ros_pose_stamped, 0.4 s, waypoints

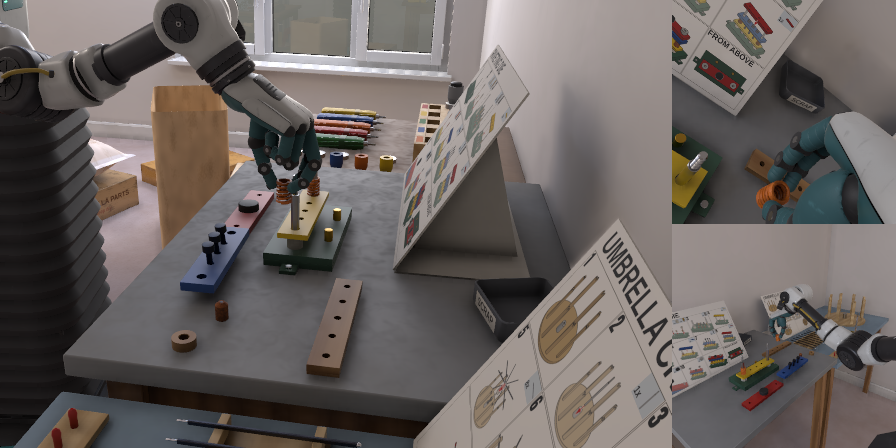R 620 -503 946, 0 0 -100, 99 -17 0, 14, tips 16 33 124, 23 61 125, 7 62 125, -10 42 57, -22 41 51. Base. Camera 675 -1300 1232, 2 92 -40, 100 -1 3
pose: {position: {x: 0.6203, y: -0.5026, z: 0.9463}, orientation: {x: -0.765, y: -0.644, z: -0.002, w: 0.000}}
gripper: {position: 0.0137}
thumb: {thumb_x: 0.0156, thumb_y: 0.0328, thumb_z: 0.1237}
index: {index_x: 0.0233, index_y: 0.0613, index_z: 0.1248}
middle: {middle_x: 0.0067, middle_y: 0.0617, middle_z: 0.1248}
ring: {ring_x: -0.0096, ring_y: 0.0415, ring_z: 0.0566}
little: {little_x: -0.0218, little_y: 0.0414, little_z: 0.0512}
base: {forward: 0.0000, left: 0.0000, turn_left: 0.000}

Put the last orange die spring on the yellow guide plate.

pose: {position: {x: 0.6305, y: -0.4365, z: 0.9784}, orientation: {x: -0.765, y: -0.644, z: 0.003, w: -0.004}}
gripper: {position: 0.0002}
thumb: {thumb_x: 0.0153, thumb_y: 0.0388, thumb_z: 0.1225}
index: {index_x: 0.0228, index_y: 0.0581, index_z: 0.1239}
middle: {middle_x: 0.0065, middle_y: 0.0573, middle_z: 0.1230}
ring: {ring_x: -0.0106, ring_y: 0.0424, ring_z: 0.0557}
little: {little_x: -0.0215, little_y: 0.0415, little_z: 0.0511}
base: {forward: 0.0000, left: 0.0008, turn_left: 0.000}
